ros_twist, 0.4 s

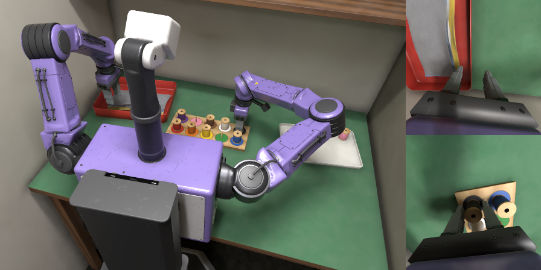R 500 -197 840, 0 0 -100, -100 8 0, 43. L 468 314 927, 0 -1 -100, -99 12 0, 48. Base. Camera -422 -210 1699, 69 12 -71, 19 -98 2

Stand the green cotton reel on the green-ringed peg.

right_twist: {linear: {x: -0.001, y: -0.005, z: 0.063}, angular: {x: 0.00, y: 0.00, z: 0.00}}
right_gripper: {position: 0.043}
left_twist: {linear: {x: 0.000, y: 0.000, z: 0.000}, angular: {x: 0.00, y: 0.00, z: 0.00}}
left_gripper: {position: 0.048}
cmd_vel: {linear: {x: 0.000, y: 0.000}, angular: {z: 0.000}}
